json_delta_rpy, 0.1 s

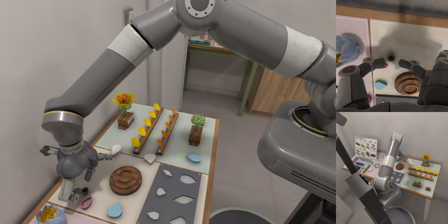R 570 431 32, 3 2 -100, 41 -91 0, 33, tips 0 -29 158, 30 122 159, 0 27 160, -30 125 156. Camera 138 591 602, 48 -67 -57, -80 -60 5

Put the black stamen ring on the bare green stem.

{"arm": {"position": {"x": 0.3, "y": -0.4, "z": -5.4}, "grip": 0.21}}
